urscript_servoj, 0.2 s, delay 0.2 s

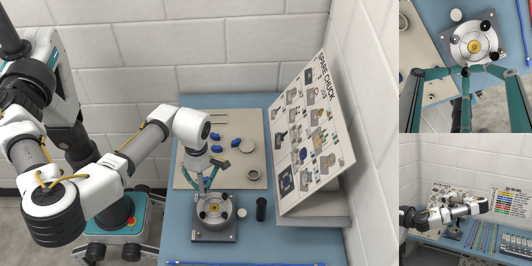R joints 109 56 -116 126 92 -76 -151, 482 -236 112, 0 0 -100, -80 -60 0, 15, tips 0 -14 199, 13 8 199, -11 7 199. Torso joints 410. Base. Camera 591 -821 1073, -10 64 -76, 99 5 -9
servoj([1.9076, 0.9856, -2.0305, 2.1917, 1.6082, -1.3218, -2.6272])
rq_move(233)
set_thumb([0.000, -0.014, 0.199])
set_index([0.013, 0.008, 0.199])
set_middle([-0.011, 0.007, 0.199])
set_torso([0.410])
set_base([0.000, 0.000, 0.0000])

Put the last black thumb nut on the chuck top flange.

servoj([1.8983, 0.9854, -2.0355, 2.1901, 1.5953, -1.3187, -2.6306])
rq_move(254)
set_thumb([0.000, -0.004, 0.196])
set_index([0.001, 0.000, 0.194])
set_middle([0.001, 0.000, 0.194])
set_base([0.000, 0.000, -0.0003])
